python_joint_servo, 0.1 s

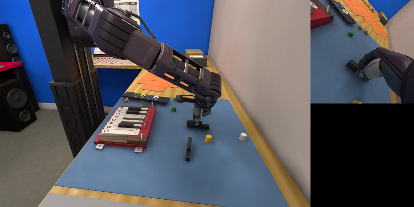R joints 72 51 -104 69 133 -51 -92, 487 -237 31, 0 0 -100, 6 100 0, 7, tips 13 30 104, 19 50 105, 5 49 105, -8 34 53, -18 33 48. Torso joints 711. Base. Camera 409 -767 374, -13 88 -46, 99 13 -2
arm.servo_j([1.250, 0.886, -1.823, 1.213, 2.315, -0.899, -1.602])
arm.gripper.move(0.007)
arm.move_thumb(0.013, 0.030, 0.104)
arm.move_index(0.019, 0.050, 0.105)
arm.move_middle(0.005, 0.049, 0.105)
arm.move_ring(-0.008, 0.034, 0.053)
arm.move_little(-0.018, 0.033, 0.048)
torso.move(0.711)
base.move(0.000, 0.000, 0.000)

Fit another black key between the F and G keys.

arm.servo_j([1.317, 0.939, -1.824, 1.306, 2.278, -0.927, -1.532])
arm.gripper.move(0.000)
arm.move_thumb(0.014, 0.045, 0.099)
arm.move_index(0.018, 0.043, 0.103)
arm.move_middle(0.005, 0.041, 0.102)
arm.move_ring(-0.008, 0.034, 0.051)
arm.move_little(-0.017, 0.033, 0.047)
